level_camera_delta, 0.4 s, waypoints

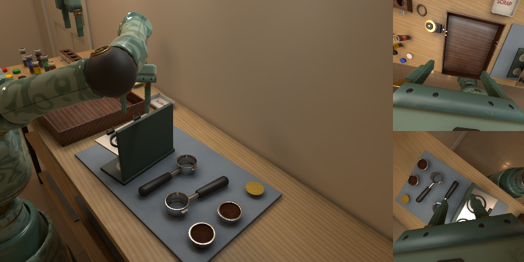R -151 435 735, 1 91 -42, -100 0 -2, 52. L -452 357 1183, -1 100 0, 65 1 -76, 110. Base. Camera 694, 2 56 83, 100 -4 0

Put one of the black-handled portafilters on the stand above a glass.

R549525466514533497500 L500500500500500500500
